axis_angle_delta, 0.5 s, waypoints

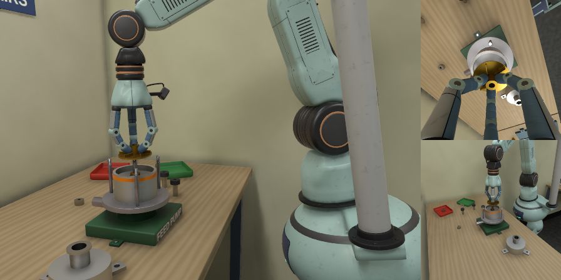R 378 151 192, -1 0 -100, -51 86 0, 15, tips 0 -14 146, 14 9 146, -14 8 146. Base. Camera 26 799 356, 25 -95 -20, -97 -26 0

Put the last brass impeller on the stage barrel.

position: 0.2 -0.2 -0.3; gripper: 0.0; thumb: 0.0 1.4 -0.7; index: -1.8 -1.3 -1.2; middle: 1.9 -1.0 -1.2
base: 0.0 0.0 0.0
